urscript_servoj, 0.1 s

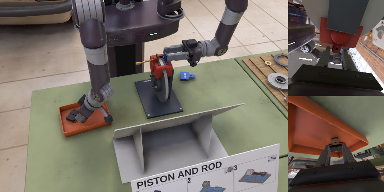R joints 3 50 31 91 -43 38 170, 338 -296 844, -36 -41 -84, 75 -66 0, 38. L joints 26 45 30 112 -118 -87 -6, 300 87 1051, -4 -100 0, 100 -4 -1, 38. Torso joints 779. Base. Camera 1021 -254 1619, -66 22 -72, 30 95 2
servoj([0.0483, 0.8672, 0.5464, 1.5865, -0.7514, 0.6671, 2.9648]) # right
rq_move(153) # right
servoj([0.4562, 0.7767, 0.5293, 1.9622, -2.0626, -1.5146, -0.1049]) # left
rq_move(153) # left
set_torso([0.779])
set_base([0.000, 0.000, 0.0000])

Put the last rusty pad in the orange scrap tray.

servoj([0.0286, 0.7389, 0.5310, 1.6873, -0.6819, 0.6658, 2.8874]) # right
servoj([0.5458, 0.7043, 0.5002, 2.0086, -2.1123, -1.5034, -0.0129]) # left
